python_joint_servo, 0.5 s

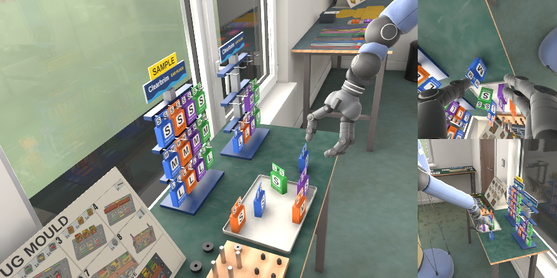R joints 74 71 -116 110 -24 -10 -44, 633 -396 109, 32 35 -88, -91 36 -19, 67, tips 0 -46 176, 15 44 178, -15 44 178. Torso joints 915. Base. Camera 325 494 692, 56 -65 -50, -80 -59 -13
arm.servo_j([1.286, 1.238, -2.020, 1.922, -0.420, -0.178, -0.765])
arm.gripper.move(0.067)
arm.move_thumb(0.000, -0.046, 0.176)
arm.move_index(0.015, 0.044, 0.178)
arm.move_middle(-0.015, 0.044, 0.178)
torso.move(0.915)
base.move(0.000, 0.000, 0.000)

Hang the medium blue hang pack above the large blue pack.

arm.servo_j([0.965, 1.272, -2.056, 1.902, 0.376, -0.186, -0.721])
base.move(0.000, 0.000, -0.001)
